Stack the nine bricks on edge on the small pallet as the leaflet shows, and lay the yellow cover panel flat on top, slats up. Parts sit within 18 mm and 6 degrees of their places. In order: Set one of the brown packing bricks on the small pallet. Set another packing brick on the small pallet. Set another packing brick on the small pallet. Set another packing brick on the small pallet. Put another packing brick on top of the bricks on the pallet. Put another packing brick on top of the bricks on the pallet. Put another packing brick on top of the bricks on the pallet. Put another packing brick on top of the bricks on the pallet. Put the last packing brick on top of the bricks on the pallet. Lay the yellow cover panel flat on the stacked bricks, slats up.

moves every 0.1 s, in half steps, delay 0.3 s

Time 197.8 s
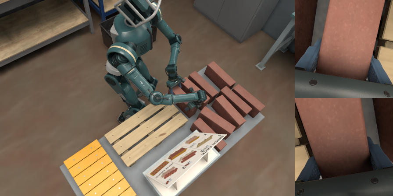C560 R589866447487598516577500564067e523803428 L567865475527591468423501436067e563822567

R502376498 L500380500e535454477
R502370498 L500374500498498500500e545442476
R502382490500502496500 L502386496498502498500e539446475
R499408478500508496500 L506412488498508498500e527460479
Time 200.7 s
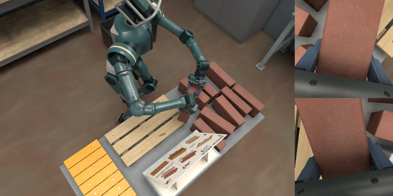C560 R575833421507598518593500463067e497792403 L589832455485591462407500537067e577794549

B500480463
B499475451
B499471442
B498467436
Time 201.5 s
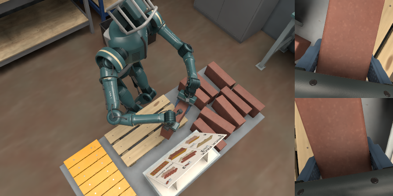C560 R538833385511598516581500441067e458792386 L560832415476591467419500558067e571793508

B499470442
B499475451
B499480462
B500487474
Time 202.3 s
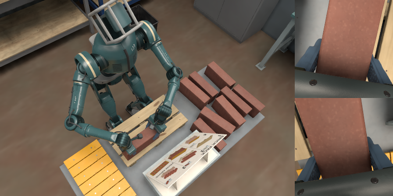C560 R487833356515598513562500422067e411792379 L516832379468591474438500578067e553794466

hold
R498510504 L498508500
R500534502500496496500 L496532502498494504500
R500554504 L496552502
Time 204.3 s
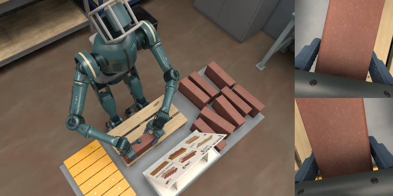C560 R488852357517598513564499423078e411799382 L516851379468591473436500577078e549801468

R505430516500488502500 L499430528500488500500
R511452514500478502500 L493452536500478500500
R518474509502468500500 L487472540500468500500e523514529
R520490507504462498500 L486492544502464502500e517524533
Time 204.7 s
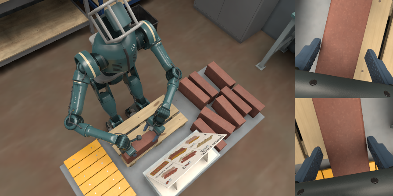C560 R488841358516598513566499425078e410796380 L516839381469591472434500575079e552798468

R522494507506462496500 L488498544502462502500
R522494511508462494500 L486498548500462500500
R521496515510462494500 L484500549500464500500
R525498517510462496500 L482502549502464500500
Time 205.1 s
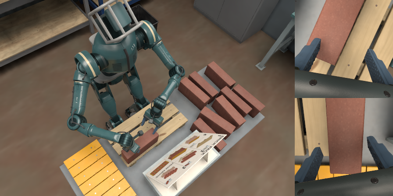C560 R492835360513597518581500442078e415793379 L514834390475590465419500558078e558800475

R527498517510464496500 L482502549502462500500
R527496519510464496500 L480500547502462500500
R525498521510464496500 L478502545502464500500
R527498523508462498500 L478502543500464500500
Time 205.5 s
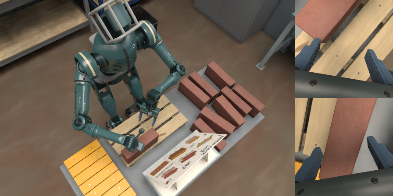C560 R497835363510595528594500466078e422792378 L510834400485590460406500534078e560804481

R527498523510464500500 L479500539500466500500
R523498519510472500500e544484502 L481500533502472500500
R518498513510480500500e534482501 L485500523502480502500
L492500512500488500500
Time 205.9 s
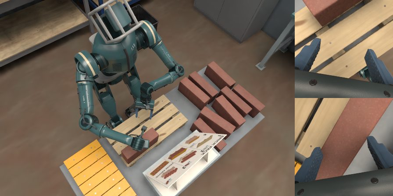C560 R503834368502592538600499496078e435791379 L505834410498590457400500505078e558809483

L498500504500496500500
R500500500500500500500
hold
hold
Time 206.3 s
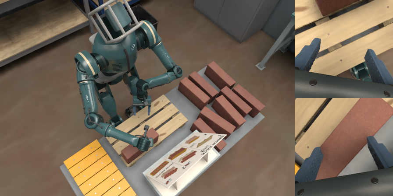C560 R505834370498591542600500505078e439789380 L503834413502590457400500495078e556811482

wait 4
B500502503
B502506512
B504511524
R504500502 B507517537
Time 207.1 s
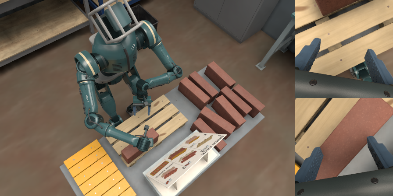C560 R505834370498591542600500505078e439789380 L503834413502591458400500495078e556811482

B508523549
B510528559
B511532567
B512535573
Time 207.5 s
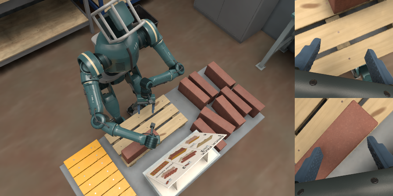C560 R521834376495591542599499513078e458789381 L515834419505591458401500487078e564811495

B512538577
B512539580
B512538580
B511536577
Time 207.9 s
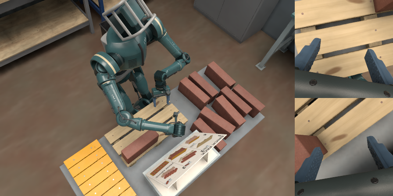C560 R552834393488591541596500529078e485789386 L539834435512591459404500471078e573811515

B511534572
B510531566
B509527558
B508523547
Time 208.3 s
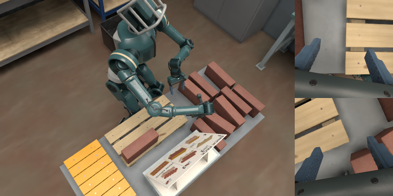C560 R589834425479591537586500551078e525789403 L567834463521591463414499450078e581811549

B506517535
B504511523
B502505511
hold
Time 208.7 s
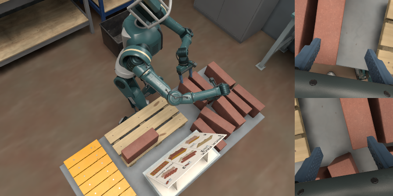C560 R610834454473591532576500565078e552789421 L582834487527591467424499436078e582811574

hold
hold
hold
hold
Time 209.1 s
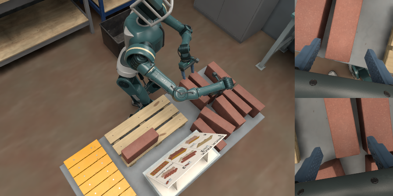C560 R615834462471591531573500568078e558789426 L585834494528591468426499432078e582811581

R494530508500500500496 L506530496500500500496
R487562514 L512560492
R483582517 L514580493500498500500
R483580517500502500500 L514578493
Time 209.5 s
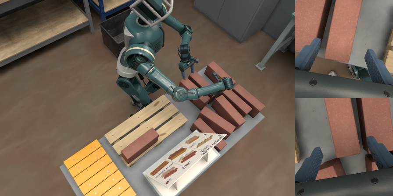C560 R614836462472591531574499568074e557790426 L586836493529590468426500432078e581811581

R486570511 L508568496
R492556504 L504554498
R496550498 L502548498
R496548498 L500546500
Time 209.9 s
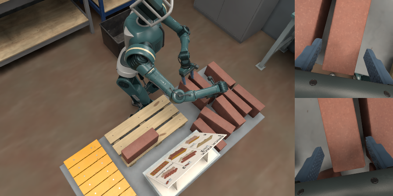C560 R611851465472591531574500567074e555795427 L588850492529591469427500432074e578815582

R498546498 L500546500
R500542500 L500540500
R502528500 L500526500
L500510500
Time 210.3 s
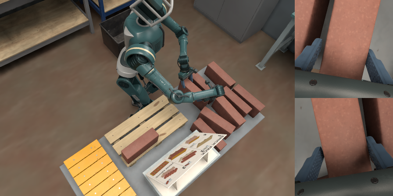C560 R610862465472591531574500567074e554800429 L589862492529590469427500432074e575819584

L500500500
R500498500
hold
hold
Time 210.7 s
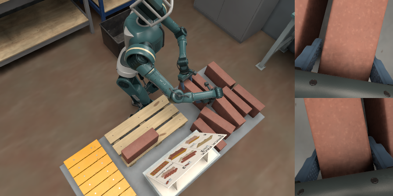C560 R610866465472591531574500567074e554802430 L589865492529590469427500432074e574820584

R500500498
hold
R498500498
L500500498
hold
R500500500
R500500500500500500460 L500498500500500500460
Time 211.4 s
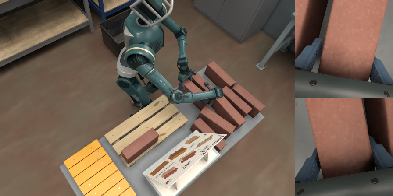C560 R610866464472591531574500567074e554802430 L589865492529590469427500432074e574820584

R500500500500500500460 L500498500500500500460
R498500498500500500460 L502500502500500500460
R496500496500500500490 L504500504500498500490
R498496498500500500490 L504496504500498500490
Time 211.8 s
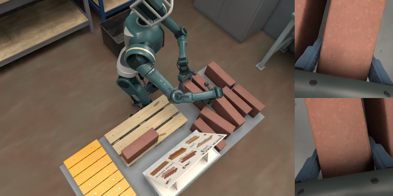C560 R611866465472591532574500567067e554801430 L588865491529591469426500432068e574820584

R500490500500500500490 L504488504500498500490
R502476502 L504474504
R502458502 L504456504
R502430500 L504430502
R502404498 L504406500
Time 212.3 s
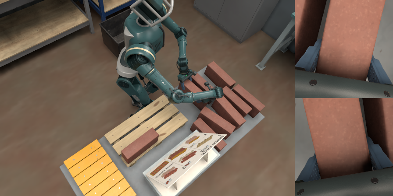C560 R611866465472591531574500567067e554801430 L588865491529591469426500432067e574820584

R502380496 L500382502
R502374496 L502376502
R502376496 L502378502
R500384496e509450482 L500384502498498498500
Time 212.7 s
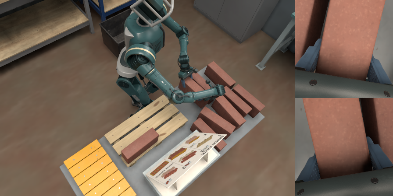C560 R611854465471590532575501567067e555797427 L588854492528591469426500433067e578815582

R500382496e511436480 L500384502e539438481
R500382496498498498500e511420478 L500384502e547418486
R496392488498502498500e503424476 L500394498496502496500e542416490
R491414474500508498500e487448470 L500414490498508496500e528438487
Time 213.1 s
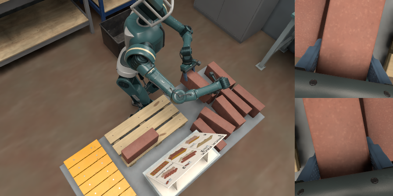C560 R611836465471590532575500567067e556790424 L588835491527591470426500433067e582810579

R483438463500518498500e473472461 L503438484498518496500e516460491
R479458459500524498500e464486457 L507458484496524496500e510476500
R475468461500530498500e458492456 L511468486496528496500e508484506
R473474461500530498500e452496456 L511472486496530498500e506486504
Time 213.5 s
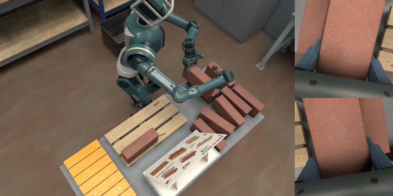C560 R610818463472590533577500564067e556778419 L589817490526591469424500435067e590795575

R471476459500530500500e450496458 L511474480496530498500e506484500
R472480457500530498500e447494460 L511476476496528498500e504490494
R471480459500530498500e445494460 L511476474496528496500e502490490
R469480461500530498500e443494464 L511478474494528496500e504486490
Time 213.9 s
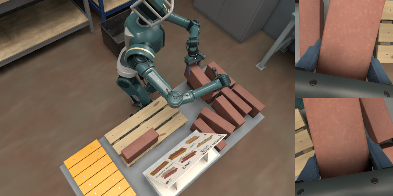C560 R606815455480591537589501545067e547777410 L590814486518591464411500454067e591793575

R469480461500530498500e441492466 L513476472494528498500e504484488
R469480463502532498500e441490468 L513476470494530498500e503484482
R471480465502530498500e441488472 L515474469494528498500e501486478
R469480465500530498500e441492476 L513476468494528498500e501484476
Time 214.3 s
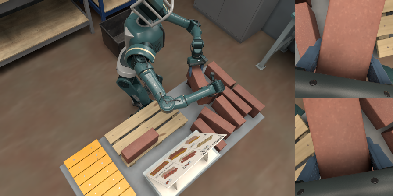C560 R600815446491591541598501520067e532777400 L593814480508591460402499479067e591791572

R471480469500528498500 L513474468494526498500e501482476
R473480473500526498500 L511476470494524498500e501482478
R479480479500522496500 L511474474494518498500e499486478
R483480485502516496500 L509474480494514498500e499488484
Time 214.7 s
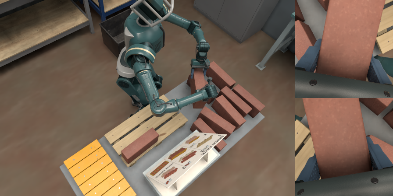C560 R594814438500591542600501497067e521776395 L595814474498592460400499503067e591788566

R488480492502508498500 L504474488494506498500e500490492
Le502494500
R496480502500500498500
hold
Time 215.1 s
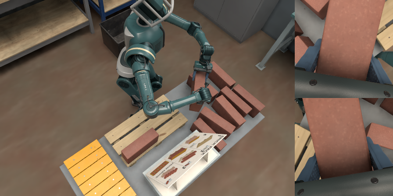C560 R590814434507591541598501481067e514775393 L597814469492592461402499518067e590787561

hold
B499499497
B495497489
L502474500 B490494476
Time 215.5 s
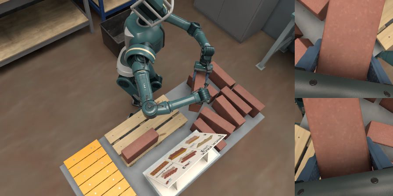C560 R590814434507591541598501481067e514775393 L597814468492592461402499519067e590787561

B485490463
L498474498494496500500 B481487452
B476485442
B473484434
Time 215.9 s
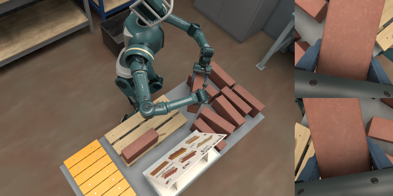C560 R586815431508591541597501478067e507775392 L594815465490592461402499522067e589787558

B470483428
B468482423
B467481420
B467481420
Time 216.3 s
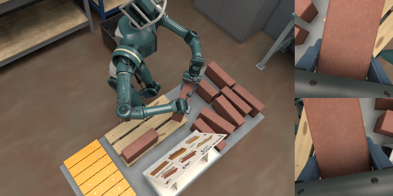C560 R558815413515591539592501462067e475775388 L572815446484592463407499538067e583787538

B468481423
B470482427
B472484433
B476486441
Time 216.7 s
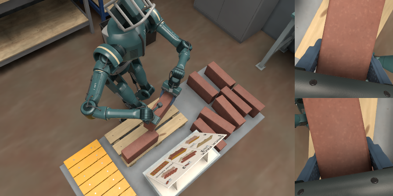C560 R515815397523591535581501442067e429775392 L536814426476592468418499558067e568787513

B480488450
R502480504 B485490461
B489493473
B494496487
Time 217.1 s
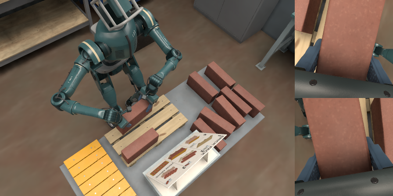C560 R476814392530591529568501427067e390775404 L501814416470592473431499573067e551787495

hold
hold
hold
hold
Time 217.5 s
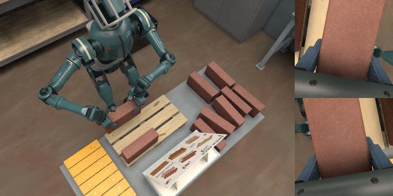C560 R458814392532591526562501421067e374775411 L486814414468591476438499578067e542787489

hold
hold
hold
R498510502500500500500 L502510506500500500500
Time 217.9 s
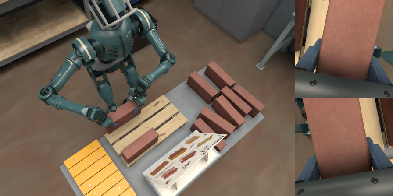C560 R459814392532591526562501422067e375775411 L487814414468591475438499578067e543787489

R498534502 L502534506
R500556502500498500500 L502556506500498500500
R502558500 L502558504
R500560502 L502560506498498500500
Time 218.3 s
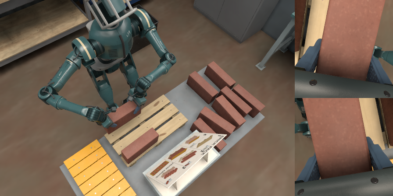C560 R459819392532591527562501422067e375776411 L487820414468591476438499578067e543790490

R500554502500498498500 L500554504
R500542500 L500542504500498500500
R500526500 L500526504
R500506502 L500506504498498500500
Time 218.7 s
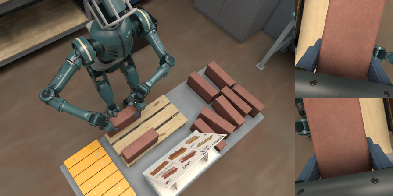C560 R460835392531591527563501422067e375780412 L487835414468591475437499578067e542797493

L500492504
hold
R498484502500500500500
hold
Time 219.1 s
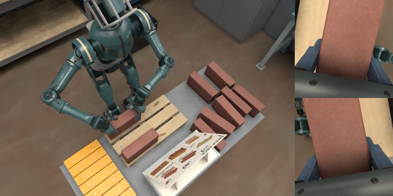C560 R460841392531591527564501423067e376782412 L487841414468592475436499577067e542799494

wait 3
R500484504 L502486506
R500482506 L502484508
hold
hold
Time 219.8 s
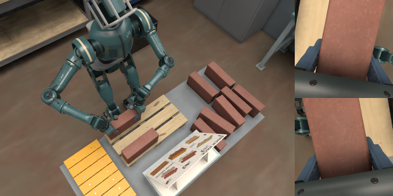C560 R460841392531591527564501423067e376782412 L487841414468591475436499577067e542799494

hold
R500508498 L502510498
R502528494500502498500 L502530494
R502536496 L502538496
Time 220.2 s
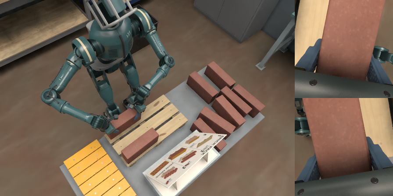C560 R460840393531591527564501423067e376782412 L487840415468591475436499577067e542799494

R502524500 L502526500
R500514504 L500516504
R500508504 L500510504
R500500502 L500502502
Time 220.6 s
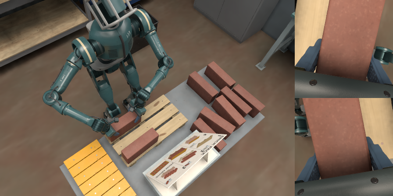C560 R460848391531591527563501423067e377785412 L488848414468591475437499577067e540802495

hold
hold
R504506504500500502511 L500512502502500502511
hold
